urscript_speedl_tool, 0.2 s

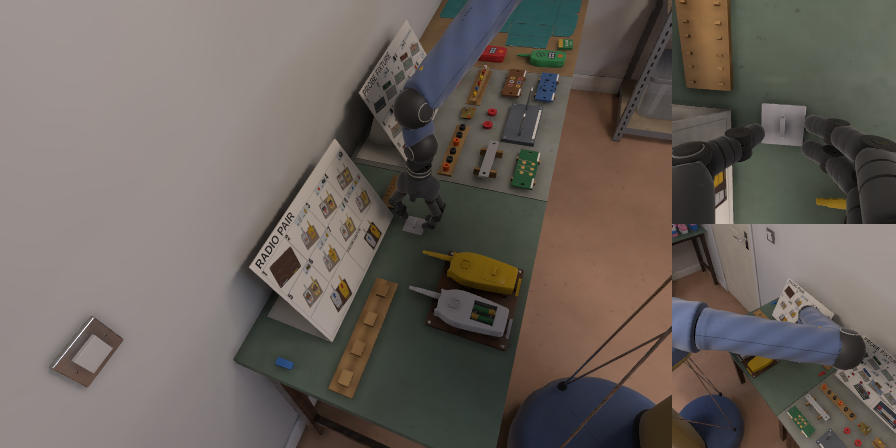R 84 936 747, -5 100 1, 91 5 -41, 42, tips 0 -33 177, 15 32 178, -15 32 178. Base. Camera 979, -12 78 62, 99 15 0

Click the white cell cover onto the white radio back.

speedl(in_tool([0.001, 0.001, 0.053, -0.07, 0.00, 0.00]), a=5)
rq_move(184)
set_thumb([0.000, 0.000, 0.000])
set_index([0.000, 0.000, 0.000])
set_middle([0.000, 0.000, 0.000])
set_base([0.000, 0.000, 0.00])
